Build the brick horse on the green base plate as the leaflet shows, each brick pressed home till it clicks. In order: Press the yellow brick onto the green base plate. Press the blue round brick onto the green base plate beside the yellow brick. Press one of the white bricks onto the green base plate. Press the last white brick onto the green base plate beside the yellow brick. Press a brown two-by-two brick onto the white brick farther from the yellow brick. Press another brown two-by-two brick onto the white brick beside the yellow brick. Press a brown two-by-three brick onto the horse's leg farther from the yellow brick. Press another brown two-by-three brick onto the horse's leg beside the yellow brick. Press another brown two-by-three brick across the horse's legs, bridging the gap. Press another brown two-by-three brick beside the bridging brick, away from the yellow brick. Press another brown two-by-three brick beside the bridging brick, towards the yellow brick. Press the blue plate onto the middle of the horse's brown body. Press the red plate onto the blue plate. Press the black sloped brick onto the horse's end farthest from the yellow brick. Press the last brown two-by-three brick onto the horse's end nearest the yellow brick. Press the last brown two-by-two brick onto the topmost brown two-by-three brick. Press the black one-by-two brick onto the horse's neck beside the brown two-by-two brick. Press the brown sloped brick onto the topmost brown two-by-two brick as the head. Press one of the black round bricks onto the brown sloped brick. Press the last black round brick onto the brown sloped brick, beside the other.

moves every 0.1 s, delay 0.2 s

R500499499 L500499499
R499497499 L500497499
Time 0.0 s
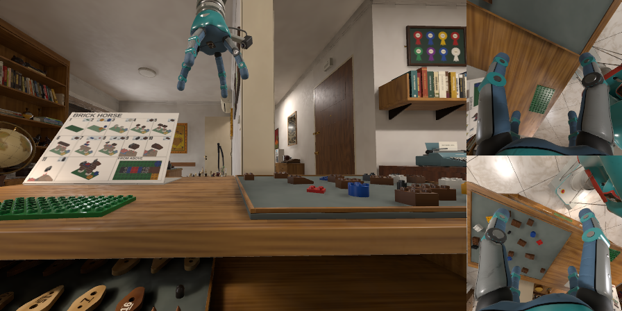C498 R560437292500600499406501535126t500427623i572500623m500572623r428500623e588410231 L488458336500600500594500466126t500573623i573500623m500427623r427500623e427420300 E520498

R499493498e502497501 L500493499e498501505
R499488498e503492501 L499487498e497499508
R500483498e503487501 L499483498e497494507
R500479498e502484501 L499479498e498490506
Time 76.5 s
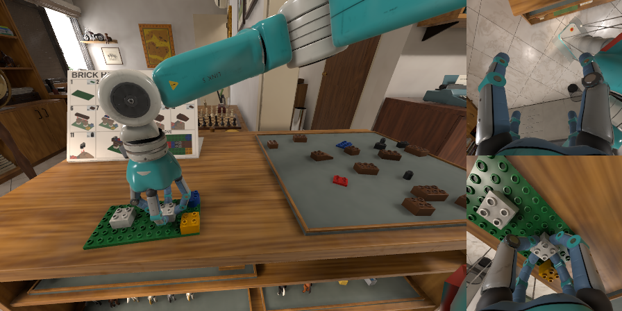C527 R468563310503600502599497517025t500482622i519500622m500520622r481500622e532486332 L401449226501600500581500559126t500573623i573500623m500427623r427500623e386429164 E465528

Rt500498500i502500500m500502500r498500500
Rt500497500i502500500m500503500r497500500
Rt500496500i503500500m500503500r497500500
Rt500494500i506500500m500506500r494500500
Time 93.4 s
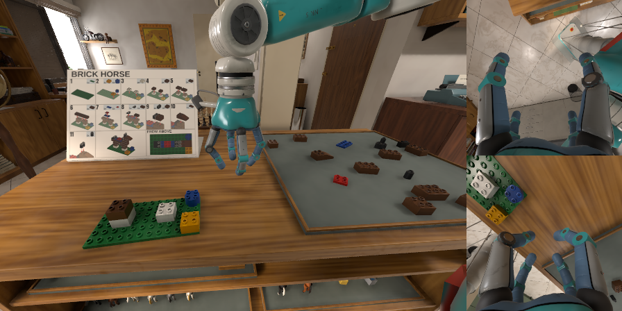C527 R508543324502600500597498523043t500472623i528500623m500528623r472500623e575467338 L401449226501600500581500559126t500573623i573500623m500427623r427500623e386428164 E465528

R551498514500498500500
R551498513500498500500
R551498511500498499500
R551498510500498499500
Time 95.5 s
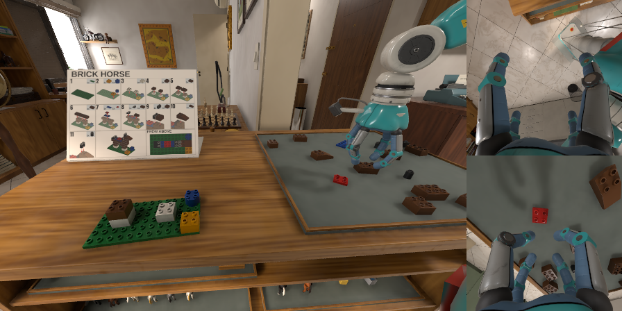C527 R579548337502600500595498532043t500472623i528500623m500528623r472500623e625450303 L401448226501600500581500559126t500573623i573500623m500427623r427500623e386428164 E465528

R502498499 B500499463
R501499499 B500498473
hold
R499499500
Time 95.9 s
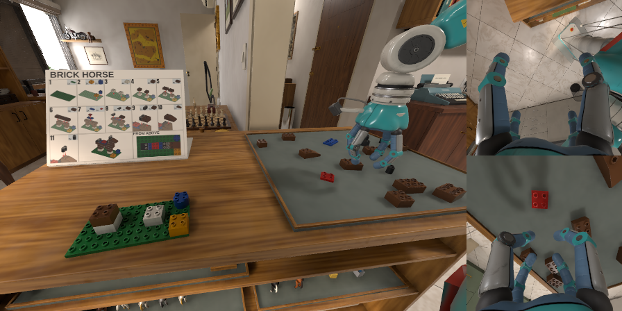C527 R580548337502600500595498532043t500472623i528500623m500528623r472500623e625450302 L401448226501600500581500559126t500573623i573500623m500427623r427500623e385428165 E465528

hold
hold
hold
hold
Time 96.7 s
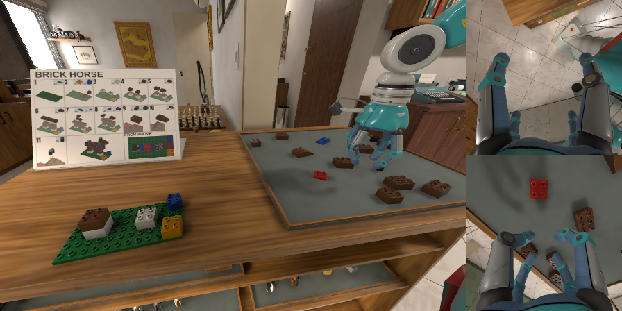C527 R579548337502600500595498532043t500472623i528500623m500528623r472500623e625450303 L401448226501600500581500559126t500573623i573500623m500427623r427500623e386428164 E465528

R510499482500505502500
R513500477500508502500
R515501474500509501500
R515502475500509500500
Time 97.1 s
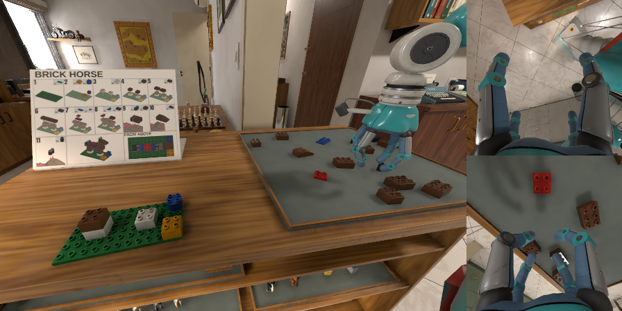C527 R582548331500600500596500527043t500472623i528500623m500528623r472500623e627447297 L401449226501600500581500559126t500573623i573500623m500427623r427500623e386428164 E465528

R511503481500507500500
R507505487500504500500
R504504494500502500500
R502503498
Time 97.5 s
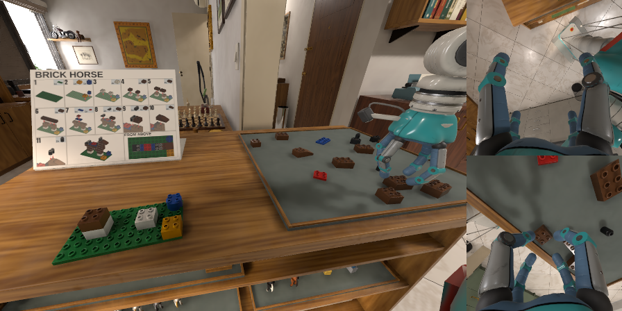C527 R588549322500600500599500516043t500472623i528500623m500528623r472500623e628443292 L401448226501600500581500559126t500573623i573500623m500427623r427500623e386428164 E465528

hold
hold
hold
R499510501500503500500i499500500m500499500
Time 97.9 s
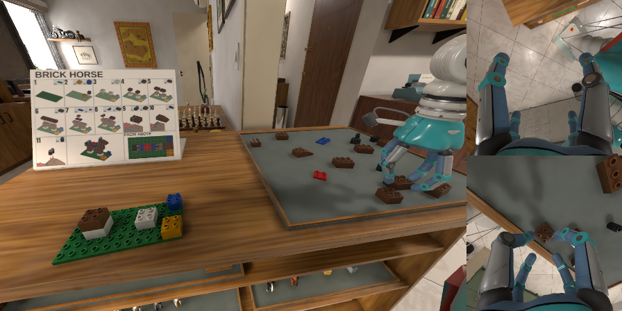C527 R588551321500600500599500514043t500472623i528500623m500528623r472500623e628444292 L401448226501600500581500559126t500573623i573500623m500427623r427500623e386428164 E465528

R498521502500506500500
R499523502
R500519501
R500512499
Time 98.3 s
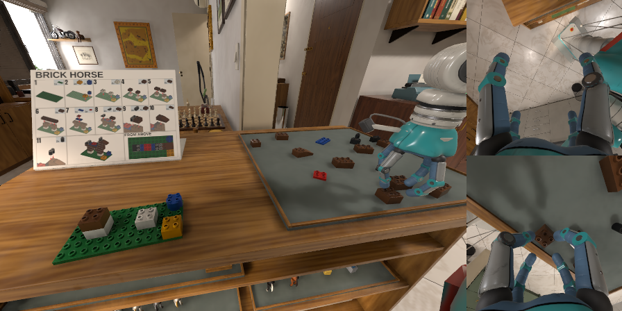C527 R588557322500600500600500509042t500472623i528500623m500528623r472500623e627448298 L401448226501600500581500559126t500573623i573500623m500427623r427500623e386428164 E465528

R500507499
hold
hold
hold
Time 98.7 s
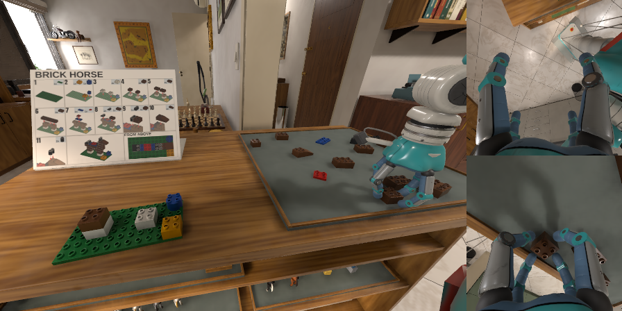C527 R588562322500600500600500509042t500472623i528500623m500528623r472500623e626450301 L401448226501600500581500559126t500573623i573500623m500427623r427500623e386428164 E465528

hold
Rt500505500i496500500m500495500r504500500
hold
Rt500506500i496500500m500495500r505500500
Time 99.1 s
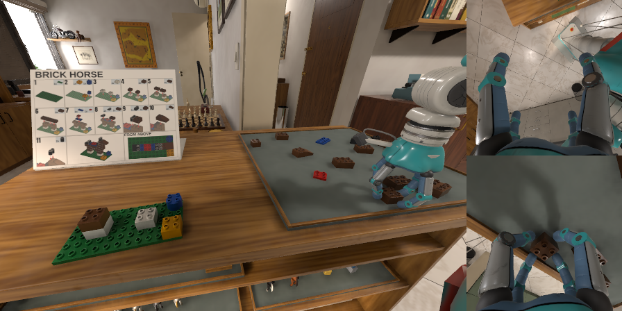C527 R588562322500600500600500509042t500472623i528500623m500527623r472500623e626450301 L401448226501600500581500559126t500573623i573500623m500427623r427500623e386428164 E465528

Rt500505500i496500500m500495500r505500500
Rt500505500i496500500m500495500r505500500
Rt500505500i496500500m500495500r505500500
Rt500500499i496500500m500500499r505500500
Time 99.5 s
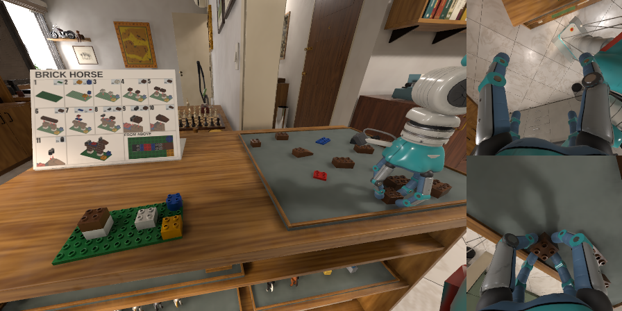C527 R588562322500600500600500509030t500479623i523500623m500522623r477500623e626450301 L401448226501600500581500559126t500573623i573500623m500427623r427500623e386428164 E465528

Rt500507497i492500497m500490496r508500497
Rt500519490i476500487m500474485r524500486
Rt500529481i464500473m500461472r536500472
R500498499t500531479i461500469m500459467r539500468
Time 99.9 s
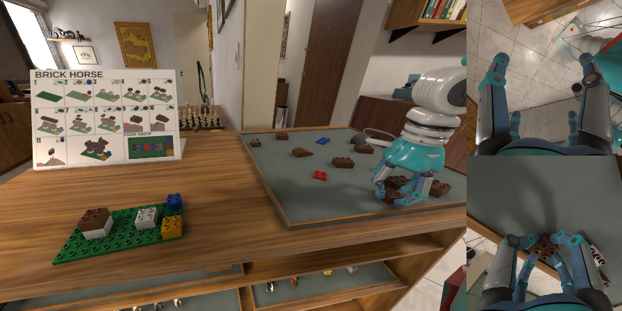C527 R588562322500600500600500509028t500480623i521500623m500521623r480500623e626450301 L401448226501600500581500559126t500573623i573500623m500427623r427500623e386428164 E465528

R500495499t500530479r538500469
R501488500
R501480500m500460468
R496472503
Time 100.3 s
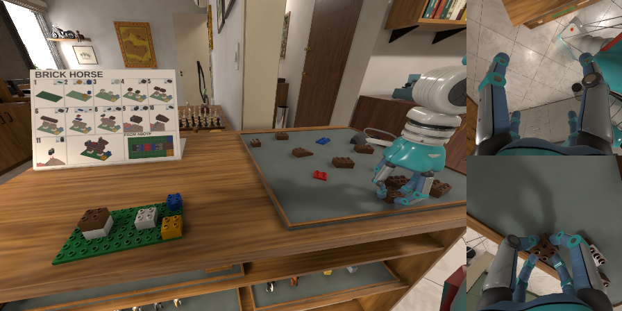C527 R588561322500600500600500509025t500482623i519500622m500520622r481500622e627449300 L401448226501600500581500559126t500573623i573500623m500427623r427500623e386428164 E465528

R488466510
R477469517500499500500
R466478523
R457487526500499500500
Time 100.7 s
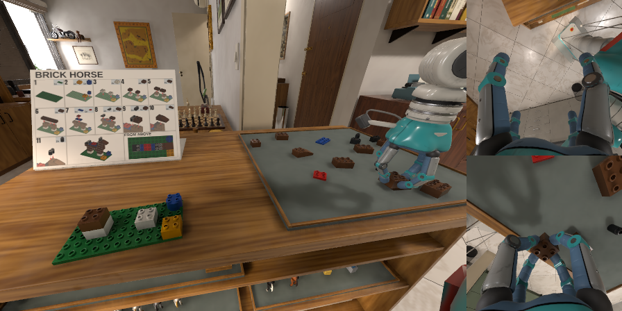C527 R584549325500600500600500509025t500482623i519500622m500520622r481500622e627445296 L401448226501600500581500559126t500573623i573500623m500427623r427500623e386428164 E465528

R452493523500498500500
R449496517
R447497511500499501500
R447497504500498501500e470518536
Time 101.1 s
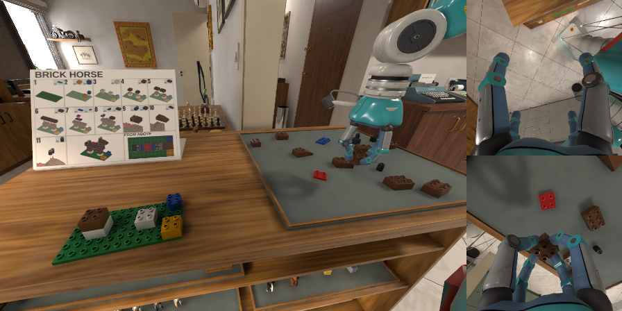C527 R566544335500600500599500512025t500482623i519500622m500520622r481500622e620454311 L401448226501600500581500559126t500573623i573500623m500427623r427500623e386428164 E465528

R447497496e466516534
R447496490501498500500e464515531
R448497485500498500500e460515529
R450497481500498500500
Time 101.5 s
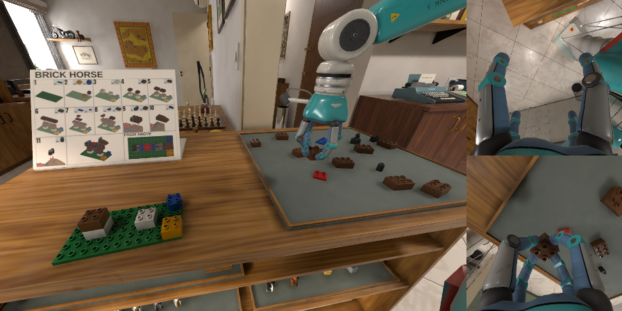C527 R542543336500600500599500514025t500482623i519500622m500520622r481500622e606462325 L401448226501600500581500559126t500573623i573500623m500427623r427500623e386429164 E465528

R451496479500498501500
R451496476500498501500
R452496475500498500500
R452497474500498500500
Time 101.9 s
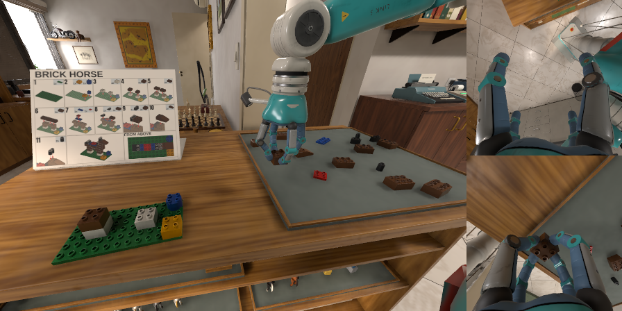C527 R520542327500600500598500517025t500482623i519500622m500520622r481500622e587468335 L401448226501600500581500559126t500573623i573500623m500427623r427500623e386428164 E465528

R452497474500498500500e445508509
R452496475500498501500e444505504
R452497476500498501500
R451498479
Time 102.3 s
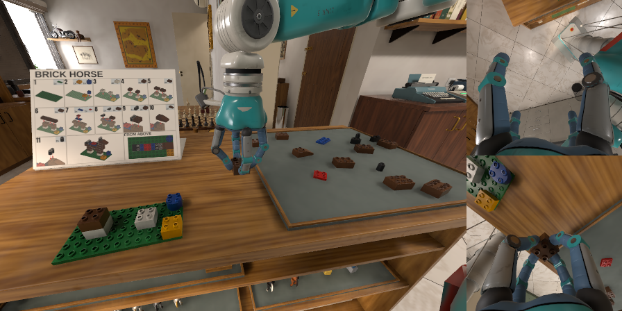C527 R499541316500600500598500520025t500482623i519500622m500520622r481500622e563471339 L401448226501600500581500559126t500573623i573500623m500427623r427500623e386428164 E465528

R450499482500498500500
R450502486
R452505490
R459510495500499501500
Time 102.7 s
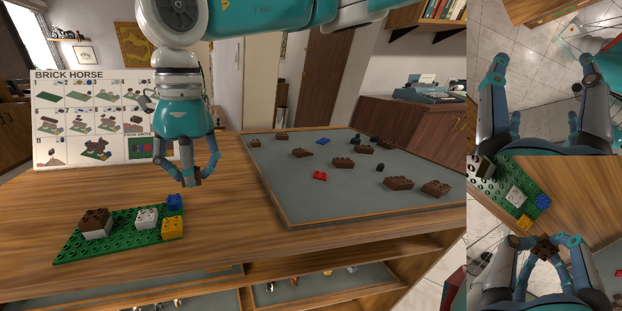C527 R478542308500600500597500523025t500482623i519500622m500520622r481500622e540475336 L401449226501600500581500559126t500573623i573500623m500427623r427500623e386428164 E465528

R469516499
R481519500
R492516500
R499511500
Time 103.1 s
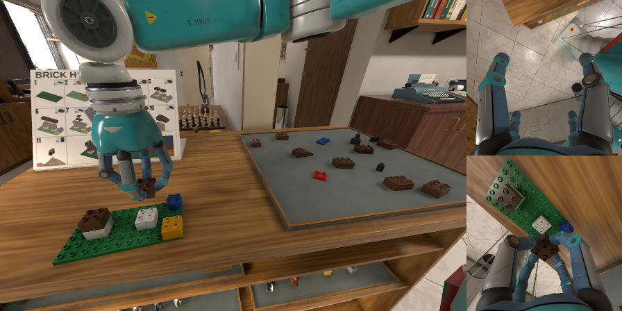C527 R462547306500600500597500524025t500482623i519500622m500520622r481500622e528480331 L401449226501600500581500559126t500573623i573500623m500427623r427500623e386428164 E465528

R501506500
R501502499
R500500499
hold
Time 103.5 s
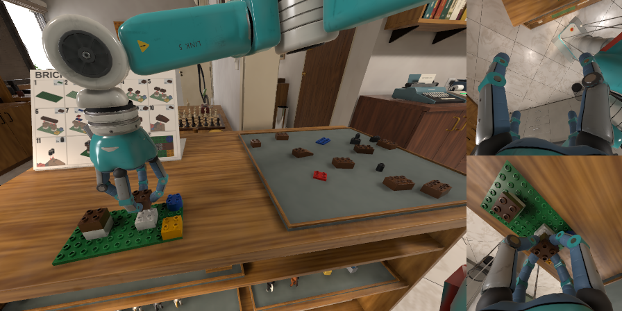C527 R460552306500600500597500524025t500482623i519500622m500520622r481500622e527482330 L401449226501600500581500559126t500573623i573500623m500427623r427500623e386428164 E465528

hold
hold
hold
R501503500500499499500
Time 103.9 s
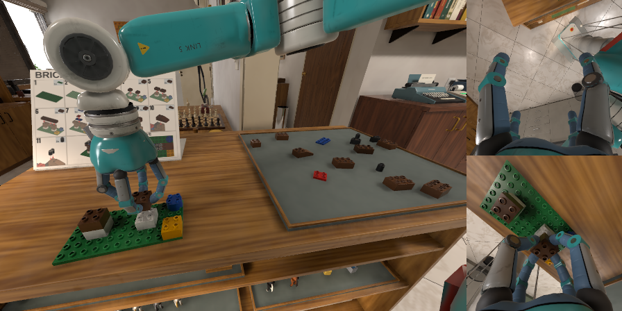C527 R460552306499600500597500524025t500482623i519500622m500520622r481500622e527482330 L401449226501600500581500559126t500573623i573500623m500427623r427500623e386428164 E465528

R501508500500498499500
R500510499
R500509499
R501506500
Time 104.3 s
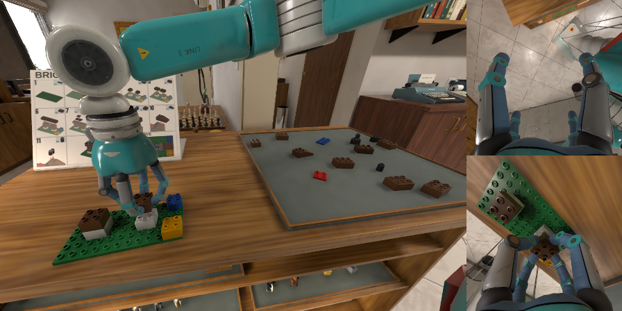C527 R461555306500600500597500526025t500482623i519500622m500520622r481500622e527484330 L401449226501600500581500559126t500573623i573500623m500427623r427500623e386428164 E465528

R501503500
hold
hold
hold
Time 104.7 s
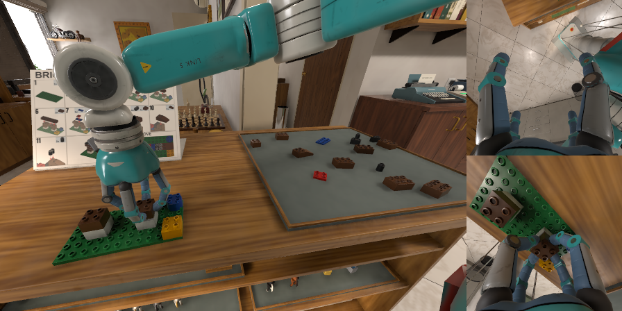C527 R461558306500600500597500526025t500482623i519500622m500520622r481500622e527485329 L401449226501600500581500559126t500573623i573500623m500427623r427500623e386428164 E465528

hold
hold
R500501499
R500502499
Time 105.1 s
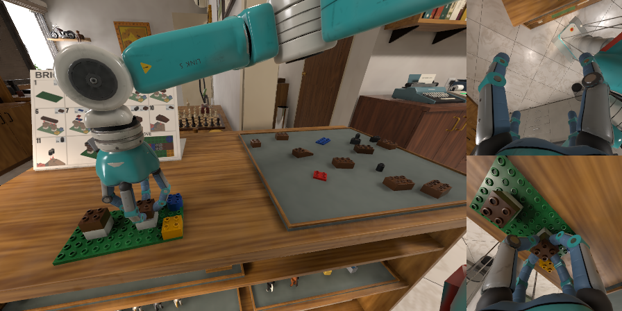C527 R461558306500600500597500526025t500482623i519500622m500520622r481500622e527485330 L401449226501600500581500559126t500573623i573500623m500427623r427500623e386428164 E465528

R500505499
R500509499
R500510499
R500510499500500500500
